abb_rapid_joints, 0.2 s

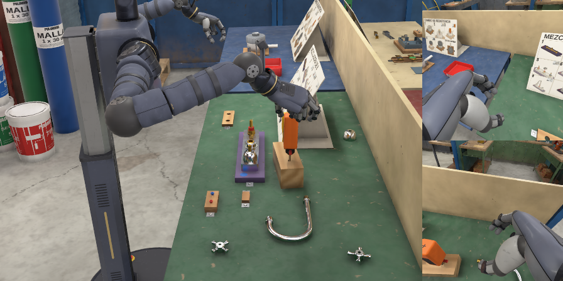R joints 112 101 -98 111 91 -58 45, 467 -458 303, 20 46 -86, 92 -40 0, 62, tips 15 8 125, 24 85 126, 6 85 125, -10 40 66, -21 39 60. L joints 107 114 -93 123 87 -58 49, 403 458 284, 24 -43 -87, -88 -48 0, 38, tips 15 -21 124, 23 -74 125, 6 -73 126, -10 -41 66, -21 -39 60. Torso joints 766. Base. Camera 90 -1663 838, 11 89 -43, 99 -15 -6
T_ROB_R: MoveAbsJ [112.3,101.4,-98.0,111.5,90.7,-58.3,44.5], vmax, fine, tool0;
T_ROB_R: g_MoveTo 62.0;
T_ROB_R: Set_thumb [15.1,8.1,124.5];
T_ROB_R: Set_index [23.9,85.4,125.6];
T_ROB_R: Set_middle [5.8,84.8,125.3];
T_ROB_R: Set_ring [-9.7,40.0,66.1];
T_ROB_R: Set_little [-21.0,38.9,59.6];
T_ROB_L: MoveAbsJ [106.8,114.2,-93.3,123.3,87.0,-57.9,48.6], vmax, fine, tool0;
T_ROB_L: g_MoveTo 37.7;
T_ROB_L: Set_thumb [15.4,-20.5,124.3];
T_ROB_L: Set_index [23.3,-73.6,124.9];
T_ROB_L: Set_middle [6.3,-72.9,125.6];
T_ROB_L: Set_ring [-9.9,-40.6,65.8];
T_ROB_L: Set_little [-21.4,-39.1,59.7];
Set_torso [765.8];
Set_base [0.0,0.0,0.0];

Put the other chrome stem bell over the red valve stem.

T_ROB_R: MoveAbsJ [112.2,101.2,-98.0,111.5,90.5,-58.2,44.8], vmax, fine, tool0;
T_ROB_R: g_MoveTo 62.3;
T_ROB_R: Set_thumb [15.2,7.3,124.5];
T_ROB_R: Set_index [23.8,85.2,125.6];
T_ROB_R: Set_middle [5.8,85.4,125.3];
T_ROB_R: Set_ring [-9.8,40.0,65.9];
T_ROB_R: Set_little [-20.8,39.5,59.5];
T_ROB_L: MoveAbsJ [106.8,114.5,-93.2,123.3,87.2,-57.9,48.3], vmax, fine, tool0;
T_ROB_L: Set_thumb [16.1,-20.7,124.5];
T_ROB_L: Set_ring [-10.0,-40.5,65.0];
T_ROB_L: Set_little [-20.8,-39.2,59.2];
Set_base [0.1,0.0,6.0];
